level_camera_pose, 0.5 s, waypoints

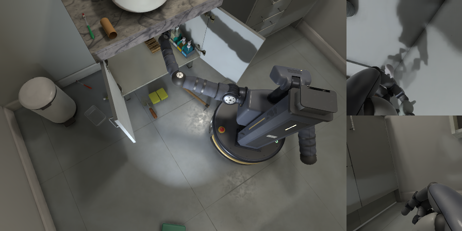R 954 1337 690, -32 45 83, 71 -47 53, 22, tips 14 22 124, 15 73 125, 6 44 74, -10 40 66, -21 39 59. L 44 1138 1110, 77 34 54, 57 0 -82, 7, tips 15 -33 125, 15 -65 125, 6 -45 63, -10 -43 56, -22 -42 51. Base. Camera 1621, 1 94 33, 100 -1 0
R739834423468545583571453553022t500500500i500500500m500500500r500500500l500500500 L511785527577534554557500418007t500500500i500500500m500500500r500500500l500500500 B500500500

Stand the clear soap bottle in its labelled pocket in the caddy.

R739834423468545583571453553021m500499500 L516784532572534560564500423000t501488497i502512497
